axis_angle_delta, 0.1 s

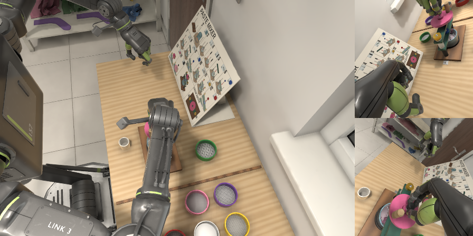R 423 -9 203, 0 3 -100, 11 99 3, 9, tips 15 33 125, 23 57 125, 6 57 124, -10 43 55, -22 42 51. L 418 277 194, 0 -1 -100, -70 71 0, 20, tips 16 -23 106, 17 -72 108, 6 -44 74, -10 -40 66, -21 -39 59. Base. Camera 366 -435 916, 15 51 -85, 97 -26 2

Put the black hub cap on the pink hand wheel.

right position: 0.1 0.0 -0.4; rotation: 0.99 0.13 0.00 0.4; gripper: 0.0; thumb: 0.2 1.4 -0.4; index: -0.2 -0.8 -0.3; middle: 0.0 -0.5 -0.2; ring: 0.0 0.0 0.0; little: 0.0 0.0 0.0
left gripper: 2.1; thumb: 0.0 0.0 0.0; index: 0.0 0.0 0.0; middle: 0.0 0.0 -0.1; ring: 0.0 0.0 -0.1; little: 0.0 0.0 -0.1
